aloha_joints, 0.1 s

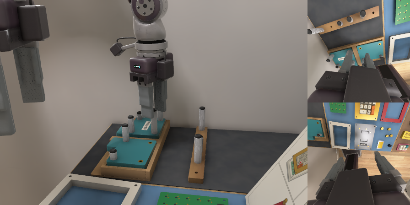R joints 6 0 35 125 0 20 -6, 306 -214 1087, 0 0 -100, 0 -100 0, 94. L joints -17 46 27 79 -1 29 -24, 481 64 969, 1 1 -100, -66 -76 -1, 37. Torso joints 863. Camera 456 -548 1203, 4 94 -34, 100 -5 -3
[-0.291, 0.795, 0.463, 1.377, -0.013, 0.501, -0.412, 0.39, 0.099, 0.007, 0.614, 2.175, -0.001, 0.346, -0.099, 1.00, 0.863]

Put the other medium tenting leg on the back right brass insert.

[-0.285, 0.866, 0.416, 1.282, -0.004, 0.570, 0.045, 0.39, 0.099, 0.007, 0.614, 2.175, 0.000, 0.346, -0.100, 1.00, 0.863]
